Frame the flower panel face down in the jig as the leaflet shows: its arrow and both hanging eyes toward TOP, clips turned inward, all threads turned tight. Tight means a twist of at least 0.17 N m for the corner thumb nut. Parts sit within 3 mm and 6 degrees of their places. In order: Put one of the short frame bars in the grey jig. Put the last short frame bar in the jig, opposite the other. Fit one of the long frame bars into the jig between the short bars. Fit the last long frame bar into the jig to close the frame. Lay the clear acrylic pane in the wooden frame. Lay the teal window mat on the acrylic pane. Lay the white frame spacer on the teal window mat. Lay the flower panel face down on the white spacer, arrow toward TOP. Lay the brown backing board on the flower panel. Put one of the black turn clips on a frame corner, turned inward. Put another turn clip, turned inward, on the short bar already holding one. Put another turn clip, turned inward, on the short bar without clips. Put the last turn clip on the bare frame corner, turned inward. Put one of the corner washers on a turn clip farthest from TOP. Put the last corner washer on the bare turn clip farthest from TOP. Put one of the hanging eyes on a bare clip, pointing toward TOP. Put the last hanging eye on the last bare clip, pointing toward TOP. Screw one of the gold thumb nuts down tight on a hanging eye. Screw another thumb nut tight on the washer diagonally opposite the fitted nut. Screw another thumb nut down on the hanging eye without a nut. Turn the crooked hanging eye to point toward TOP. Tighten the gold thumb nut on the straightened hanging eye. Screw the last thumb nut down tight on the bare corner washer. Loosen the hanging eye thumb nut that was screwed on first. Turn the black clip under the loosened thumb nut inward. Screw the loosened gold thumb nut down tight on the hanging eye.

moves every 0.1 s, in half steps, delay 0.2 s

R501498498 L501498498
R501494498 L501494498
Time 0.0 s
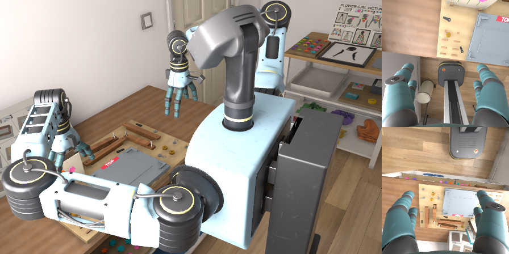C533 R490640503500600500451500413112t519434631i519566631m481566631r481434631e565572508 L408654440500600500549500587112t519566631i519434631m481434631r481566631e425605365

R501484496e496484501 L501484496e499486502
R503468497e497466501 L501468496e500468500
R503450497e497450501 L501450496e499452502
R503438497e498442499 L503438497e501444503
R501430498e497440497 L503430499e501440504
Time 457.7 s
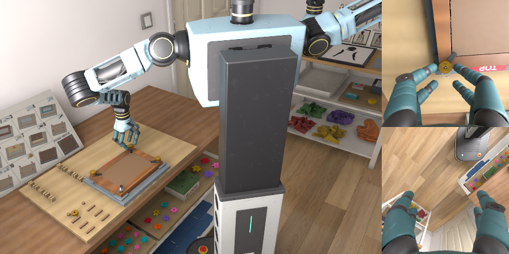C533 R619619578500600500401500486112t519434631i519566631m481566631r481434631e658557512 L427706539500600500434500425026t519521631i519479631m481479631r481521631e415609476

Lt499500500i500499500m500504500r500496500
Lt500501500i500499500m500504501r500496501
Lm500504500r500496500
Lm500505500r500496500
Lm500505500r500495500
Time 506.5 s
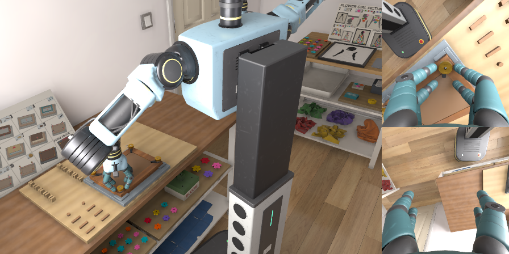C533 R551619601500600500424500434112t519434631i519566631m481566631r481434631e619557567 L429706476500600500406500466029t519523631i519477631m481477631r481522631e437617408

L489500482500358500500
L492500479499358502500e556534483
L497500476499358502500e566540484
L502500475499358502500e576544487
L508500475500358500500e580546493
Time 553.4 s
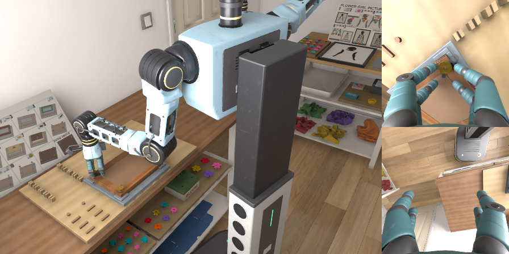C533 R551619601500600500425500434112t519434631i519566631m481566631r481434631e619557567 L404706496500600500474500596027t519522631i519478631m481479631r481521631e472653460

Lt500496500i500501500m500506500r500495500
L501500498t500498500m500506500r500495500
Lt500501500i500500499m500506500r500495500
Lm500506500r500495500
Lm500506500r500495500
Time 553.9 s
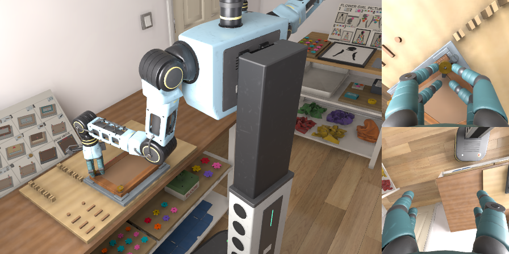C533 R551619601500600500425500434112t519434631i519566631m481566631r481434631e619557567 L404706496500600500474500596021t519518631i519481632m481487631r481514631e472653460

Lm500506500r500495500
Lr500495500
Lm500501500r500497500
Lt500493498i500511497m500510495r500490496
Lt500486495i500522491m500521488r500481489
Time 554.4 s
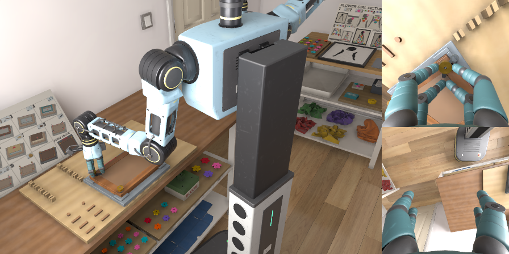C533 R551619601500600500425500434112t519434631i519566631m481566631r481434631e619557567 L404706496500600500474500596020t519518631i519482631m481494632r481507631e472653460

Lt500481492i500529486m500528482r500474483
Lt500483492
Lt500482493i500528486m500527482r500474484
hold
Lt500483493
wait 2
L501498496500504500500
L502498494500518500500
L501498492500536500500
L501498490500554500500e482502465
L500498487500568500500
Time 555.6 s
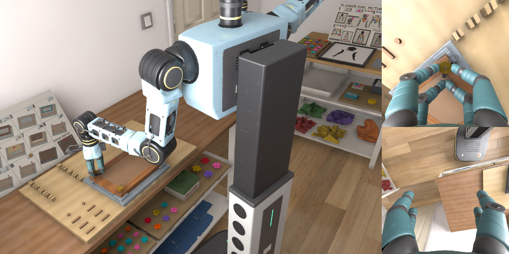C533 R551619601500600500425500434112t519434631i519566631m481566631r481434631e619557567 L404706496500600500479500598017t519516630i519483631m481496631r481506630e471653459

L499498485500578500500
L497498484501584498500
L495498484501588498500
L492498485501588498500
L492498487502590501500
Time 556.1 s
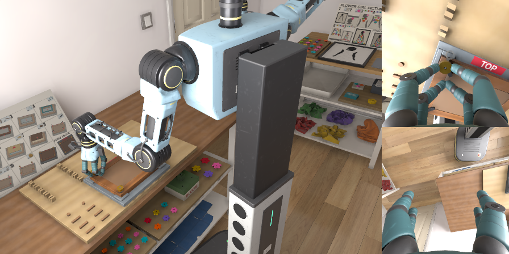C533 R551619601500600500425500434112t519434631i519566631m481566631r481434631e619557567 L404706493500600499533500594017t519516630i519483631m481496631r481506630e467653451

L492498487502590501500
L489498488502588501500
L488498492500584500500
L487498494500578500500
L489498494501572498500
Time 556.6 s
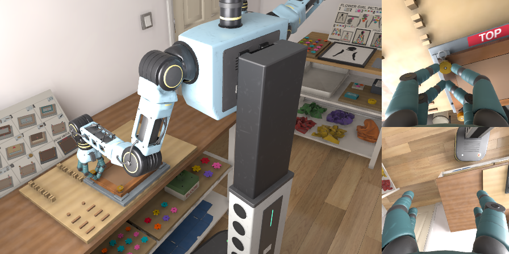C533 R551619601500600500425500434112t519434631i519566631m481566631r481434631e619557567 L402706491500600500585500553017t519516630i519483631m481496631r481506630e461651442

L491498497503564499500
L491498497502558501500
L494498498502540501500
L496498499500522500500
hold
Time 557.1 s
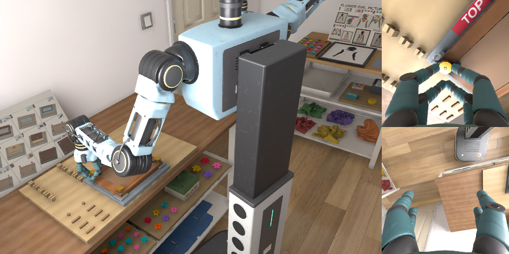C533 R551619601500600500425500434112t519434631i519566631m481566631r481434631e619557567 L400706490500600500600500505017t519516630i519483631m481496631r481506630e455647437

hold
hold
L501498498500504500500
L498498499500518500500
L496498499500530500500
L494498500502538501500i501529485
